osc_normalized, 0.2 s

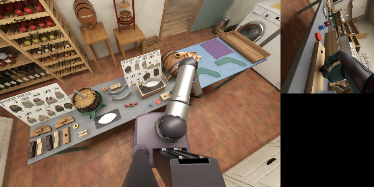R 440 -191 54, 55 16 -82, -4 99 17, 8, tips 15 33 125, 24 56 125, 7 57 125, -10 41 59, -21 40 54. Base. Camera 5 151 911, 45 -1 -89, -2 -100 0

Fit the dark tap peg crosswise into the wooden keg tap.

[-0.001, 0.003, 0.095, 0.000, 0.000, 0.000, 1.00, 0.000, 0.000, 0.000, 0.000, 0.000, 0.000, 0.000, 0.000, 0.000, -0.006, 0.004, -0.003, -0.002, 0.005, -0.012, 0.000, 0.000, 0.000]
